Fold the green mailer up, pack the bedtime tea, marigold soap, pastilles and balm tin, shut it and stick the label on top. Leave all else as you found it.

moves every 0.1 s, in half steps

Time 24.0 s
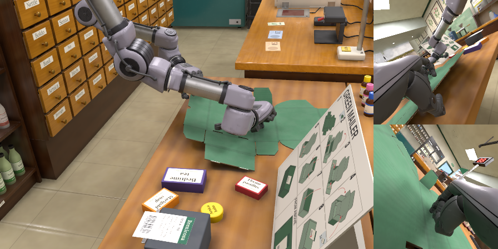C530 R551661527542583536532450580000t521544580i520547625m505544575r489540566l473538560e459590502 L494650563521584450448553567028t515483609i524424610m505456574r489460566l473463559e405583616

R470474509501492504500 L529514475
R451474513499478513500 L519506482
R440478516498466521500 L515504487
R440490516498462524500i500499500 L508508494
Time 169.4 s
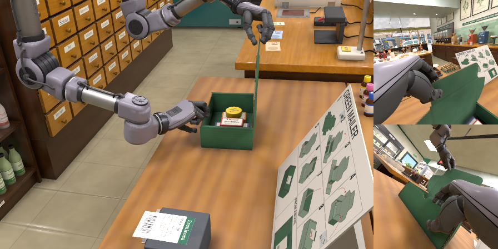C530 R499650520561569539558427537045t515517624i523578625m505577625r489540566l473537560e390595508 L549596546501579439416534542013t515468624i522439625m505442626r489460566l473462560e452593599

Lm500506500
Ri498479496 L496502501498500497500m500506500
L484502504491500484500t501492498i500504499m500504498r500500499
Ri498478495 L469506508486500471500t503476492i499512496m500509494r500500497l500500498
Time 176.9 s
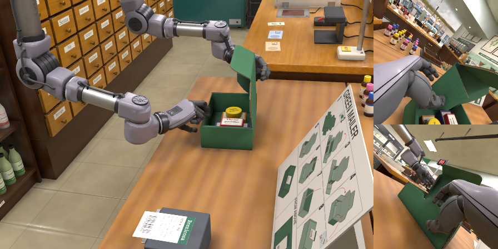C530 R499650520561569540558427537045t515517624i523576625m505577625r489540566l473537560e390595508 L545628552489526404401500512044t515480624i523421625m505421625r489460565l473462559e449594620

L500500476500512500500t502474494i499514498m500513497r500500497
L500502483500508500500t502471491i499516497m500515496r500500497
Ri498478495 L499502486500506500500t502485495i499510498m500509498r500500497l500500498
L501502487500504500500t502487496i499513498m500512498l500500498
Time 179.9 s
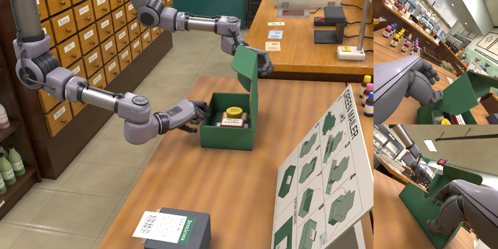C530 R499650519561569539558427537045t515517624i523577626m505577625r489540566l473537560e389595508 L551628563482526405402500519025t515472624i522431625m505432624r489460563l473463556e460589627

Lm500501501r500500503l500500503
Ri498479495 L497502500t500501500
hold
Li500500501
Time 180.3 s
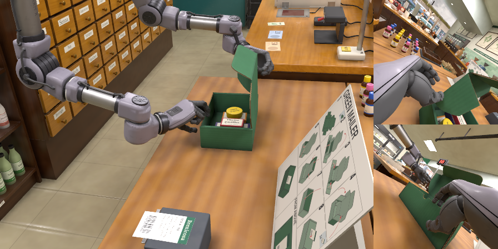C530 R499650519561569539558427537045t515517624i523577625m505577625r489540566l473537560e390595508 L551628564481526405402500520026t515473624i522433625m505433625r489460566l473463559e461589628

L495502504500500497500t500503500i500498501m500497500
L476500515508502484500t500506500i501494500m500494500
L457500529517504468500t500509500i501491500m500491500
L439502542523506456500
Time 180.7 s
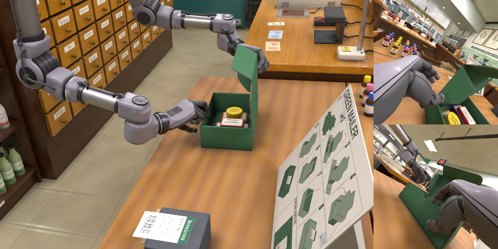C530 R499650519561569540558427537045t515517624i523577625m505577625r489540566l473537560e390595508 L545629568485538409404515522040t515480624i523425625m505426625r489460566l473463559e455590632

L431502545527506449500
L425506527527506446500
L422510502526508444500
L422516470528508443500
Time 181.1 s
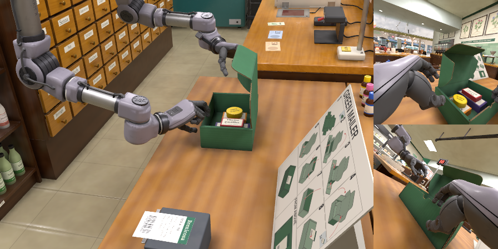C530 R500650520561569539558427537045t515517624i523577625m505577625r489540566l473537560e390595508 L530631572501560420418547534044t515483624i523423625m505423625r489460566l473463559e439589643

L423522444527508446500
L421526431527508446500
L421528428527506446500
L425530431527506449500
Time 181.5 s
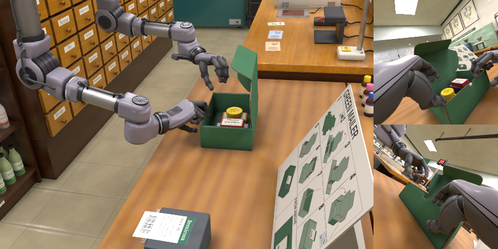C530 R499650520561569539558427537045t515517624i523577625m505577625r489540566l473537560e390595508 L514637558526571434444567549045t515483624i523423625m505423625r489460566l473463559e420592630

L433532437525506452500
Ri498479495 L452536458517506468500
R494514499 L472542475509504481500
R496502501496502505500 L489542491504502492500
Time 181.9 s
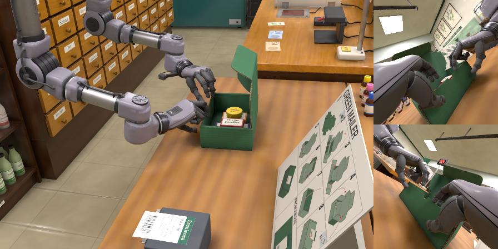C530 R499650519561569539558428537045t515517624i523576625m505577625r489540566l473537560e389595508 L506645550539571441461571558045t515483624i523423625m505423625r489460566l473463559e411593618

R496486498t500498500i498481496m500502500 L497534500
R499464491502504506500t500495500i499488497m500505500 L498528501
R504446478510506510500i500497499m500505500 L498524501
R516440454523508515500i501517503 L500518500
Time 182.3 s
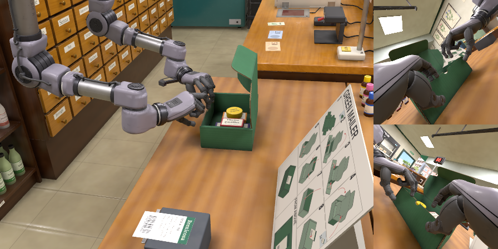C530 R500641516558571541564430531045t515512624i522563622m505582625r489540566l473537560e386595510 L505650550539570441461571558047t515483624i524419626m505422626r489460566l473463559e414593619

R522452428535512522500i502519503 L500516500i500503500
R525464408546514526500i501516502 L500514497i499506499
R526472400553514529500 Li499507500
R532476398554516530500 Li499509500m500503499
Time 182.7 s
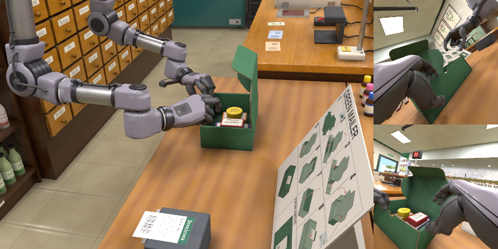C530 R505634500550565557578437504055t515512624i524581625m505582625r489540566l473537560e389595493 L506651550539570440461572558049t515483624i524418625m505421626r489460566l473463559e415593619

R537480404551516530500 Li499510500m500504499
R555484416551516530500i500501500 Li499510500m500504499
R574490432550516528500 Li499512499
R593496448547514528500 Li499512499m500504499
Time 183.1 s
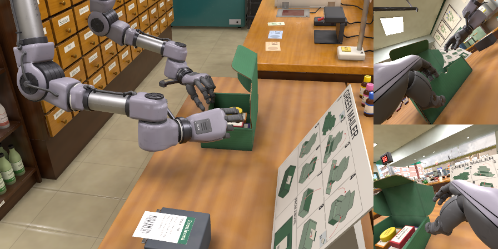C530 R519629481544547576589464471056t515511624i524582625m505582625r489540566l473537560e402592480 L506651550540569440461572557048t515483624i524419625m505422625r489460566l473463559e415593619

R606500456547514528500 Li499513499m500504499
R604500462544514527500 Li499513499
R593500465540512525500 Li499514499m500504499
R573500475531510519500
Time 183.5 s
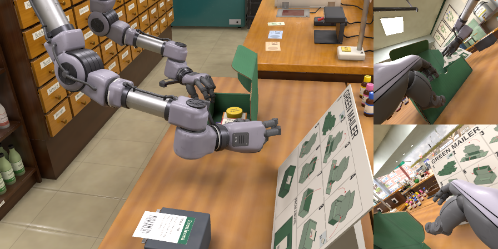C530 R541628473543528585590494456056t515511624i524582625m505582625r489540566l473537560e429585475 L506650550540569440462572557047t515483624i524420625m505423625r489460566l473463559e415593619

R547502483518508512500 Li499515498
R519506492507504507500 Li499515498
Li499516498
hold
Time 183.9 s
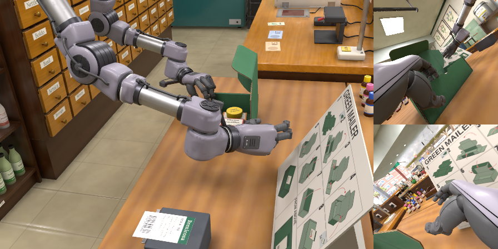C530 R546628472544525586589500454056t515512624i524582625m505582625r489540566l473537560e438580473 L506650550540569439462572557046t515483624i523420625m505424625r489460566l473463559e415593619

Li498517498m500503500
hold
Li498518498
R498502501
hold
Li498519497
Lm500502499
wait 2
R498500521 Li498520496
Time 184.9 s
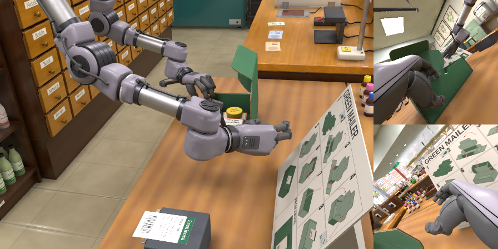C530 R546628472544526586589500454056t515512624i524582625m505582625r489540566l473537560e437580474 L506650550540569439462573557046t515483624i523421626m505424625r489460566l473463559e415593619

R495500541500502500500
R479504547 Li498520496m500501500
R462502540
R447500533
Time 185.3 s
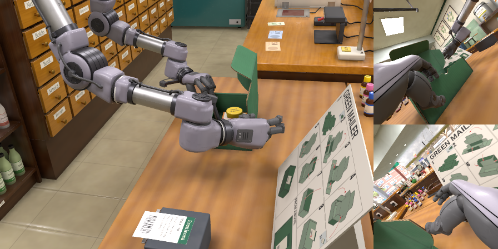C530 R542628480545526585588500453054t515513624i524582625m505582625r489540566l473537560e429587481 L506650549540569439462573557045t515483624i523422625m505424625r489460566l473463559e415593619

R442500532 Li498521496m500500499
R449502542t501497500 Lm500499500
R463502551500496500500t501497500i500499500m500499500
R489500560500488500500t501496500
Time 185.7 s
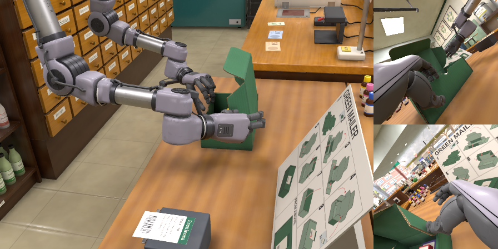C530 R532628487545526585588500453052t514515624i524582625m505582625r489540566l473537560e416593488 L506650549540569439462573557045t515483624i523422625m505424625r489460566l473463559e415593619

R507500564500482500500t501499500i500498500m500498500
R518500559502478499500t501501500i500499500m500499500
R519502550501476502500t501509499i500495500m500496499r500500498l500501499 Li498522495
R517500537500482500500t502522496i499489499m500489498r500500497l500500498
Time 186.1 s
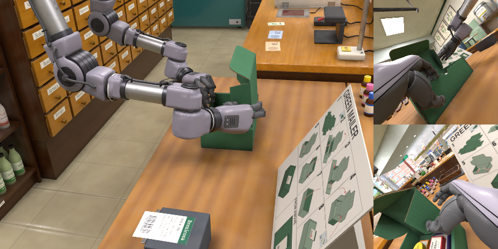C530 R534628501530526592595500469048t515517624i523580625m505580625r489540566l473537559e423591491 L506650549540569439462573557045t515483624i523422626m505423625r489460566l473463559e415593619

R511500522500490500500t502526494i499486498m500487497r500500497l500500497
R506502515500492500500t503532489i499483496m500483495r500500497
R507500513500494500500t502523492i499485497m500486496r500500497l500500498
R507500513500494500500t502518494i499485497m500485496r500500497l500500498
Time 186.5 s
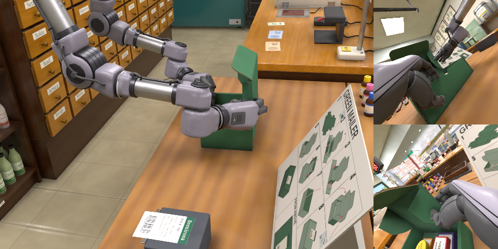C530 R536628505524526593597500475006t517544618i522565623m505565621r489540562l473537556e428590492 L506650549540569439462573557045t515483624i523423625m505423625r489460566l473463559e415593619

R507502513t501511496i499488497m500488497r500500497l500500498
R504502509501496502500t501507498i499491498m500490498r500501497l500500498
R500502507t500505499i499493499m500492499l500501498
R501502504t501505499r500501498l500501498
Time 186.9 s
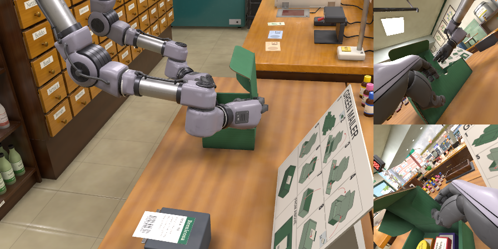C530 R537628505522526594597500478001t516544619i522560623m505561622r488541558l473538554e431589491 L506650549540569439462573557045t515483624i523423625m505423625r489460566l473463559e415593619

R502502506500500500500t501509497i499493498m500491498r500501498l500501498
Rt502514494i499491497m500490496 Li498522496
R502502506t502518492i499490496m500489495r500501499l500501499
Rt503522489i499487495m500486494r500501499
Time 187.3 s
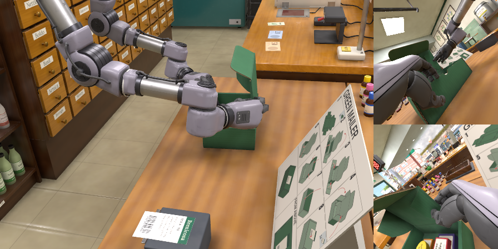C530 R538628505522526594597500478001t516544620i522559623m505560623r488542557l473539552e432588491 L506650549540569439461573557045t515483624i523423625m505423625r489460566l473463559e415593619

R502502506t503523488m500486493l500501499
Rt503524487i499484494m500484493l500501499
R501504504 Li498522495
Rt504524487i499483493m500483492
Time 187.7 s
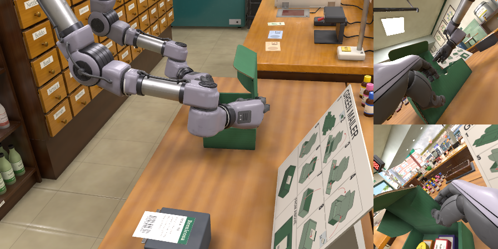C530 R538628505522526594597500478000t515544620i522559624m505560623r488543556l472540551e433588491 L506650549540569439461573557045t515483624i523423626m505423625r489460566l473463559e415593619

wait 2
Rt503519490i499488495m500488494
R494504505t501507497i500496498m500496498
R491504504t500499500i500501500m500501500
R488504504
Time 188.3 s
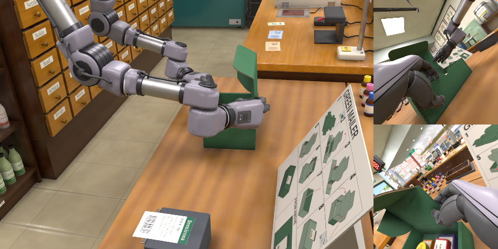C530 R538628505522526594597499478001t516544620i522559624m505560623r488543556l472540551e432588491 L506650549540569439462573557045t515483624i523423626m505423625r489460566l473463559e415593619

R489502498
R487502482501504502500
R485502466500506500500t500499500i500501500m500500499
R486502446t500494500i500505500m500503499r500499502l500499502
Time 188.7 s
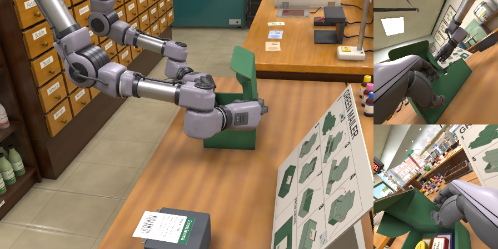C530 R536628502524526594597500476007t515540621i522562624m505564624r488543556l472540551e429589489 L506650549540569439462573557045t515483624i523423626m505423625r489460566l473463559e415593619

R487504433t500488502i501507500m500505500r500499505l500499504
R492502437500498500500t500488503i501507501r500497506l501498506
R496500454501496502500i500503501m500502502r500498506l500498505 Li498522494
R497500475501496502500t500496501i500499500r500499505l500499504
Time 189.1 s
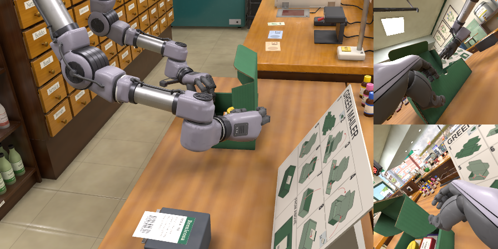C530 R535628489522526594597500477025t515529624i522569625m505568624r489540562l473538556e432585480 L506650549540569439462573557045t515483624i523423625m505423625r489460566l473463559e415593619

R497502492t500498501i500498500r500500504l500500503
Rm500499500 Li498522495
hold
hold
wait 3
